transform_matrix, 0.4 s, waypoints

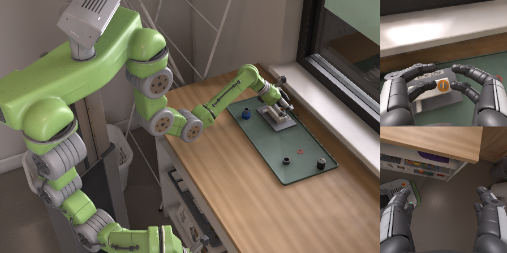R 490 -134 138, 26 34 -90, 93 -34 14, 126, tips 18 -74 147, 18 74 147, -18 74 147, -18 -74 147. L 335 724 87, 49 47 -73, 69 -72 0, 25, tips 18 21 131, 18 -20 131, -18 -21 130, -18 21 131. Base. Camera 918 -756 1391, -44 60 -67, 83 56 -4
right matrix: 0.261 0.930 0.258 0.490 0.875 -0.340 0.344 -0.134 0.408 0.136 -0.903 0.138; gripper: 0.126; thumb: 0.018 -0.074 0.147; index: 0.018 0.074 0.147; middle: -0.018 0.074 0.147; ring: -0.018 -0.074 0.147
left matrix: 0.529 0.694 0.489 0.335 0.506 -0.720 0.475 0.724 0.682 -0.004 -0.732 0.087; gripper: 0.025; thumb: 0.018 0.021 0.131; index: 0.018 -0.020 0.131; middle: -0.018 -0.021 0.130; ring: -0.018 0.021 0.131
base: 0.000 0.000 0.000

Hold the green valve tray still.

right matrix: 0.260 0.930 0.259 0.490 0.875 -0.341 0.344 -0.134 0.408 0.137 -0.902 0.138
left matrix: 0.529 0.694 0.489 0.335 0.505 -0.720 0.475 0.724 0.682 -0.004 -0.731 0.098; gripper: 0.026; index: 0.018 -0.021 0.131; middle: -0.018 -0.021 0.131
